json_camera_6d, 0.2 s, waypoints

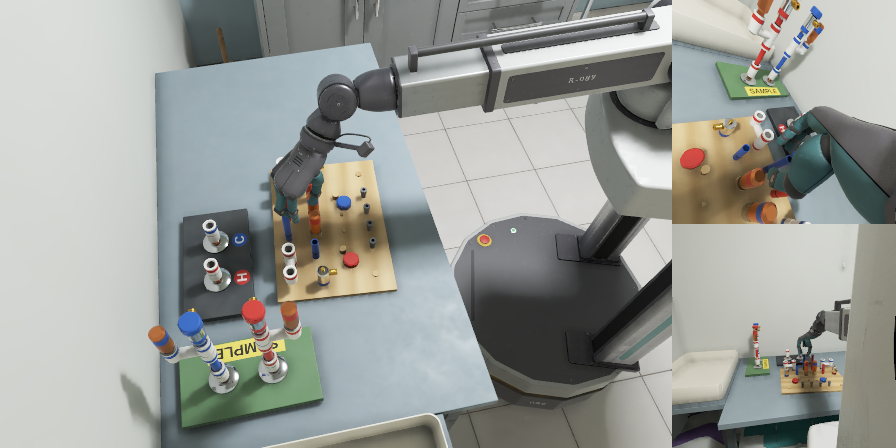R -65 -31 1039, 1 56 83, -71 59 -38, 35, tips 15 22 122, 24 72 123, 6 72 122, -8 31 78, -18 31 70. Base. Camera 1803, -2 -55 -84
{"arm": {"position": [-0.065, -0.031, 1.039], "rotation": [0.701, 0.587, -0.404, -0.713, 0.587, -0.383], "gripper": 0.035, "thumb": [0.015, 0.022, 0.122], "index": [0.024, 0.072, 0.123], "middle": [0.006, 0.072, 0.122], "ring": [-0.008, 0.031, 0.078], "little": [-0.018, 0.031, 0.070]}, "base": [0.000, 0.000, 0.000]}

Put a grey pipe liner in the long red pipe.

{"arm": {"position": [-0.018, -0.050, 1.059], "rotation": [0.772, 0.519, -0.367, -0.636, 0.651, -0.414], "gripper": 0.036, "thumb": [0.015, 0.022, 0.121], "index": [0.024, 0.073, 0.123], "middle": [0.006, 0.073, 0.123], "ring": [-0.008, 0.031, 0.078], "little": [-0.018, 0.032, 0.070]}, "base": [0.000, 0.001, 0.000]}
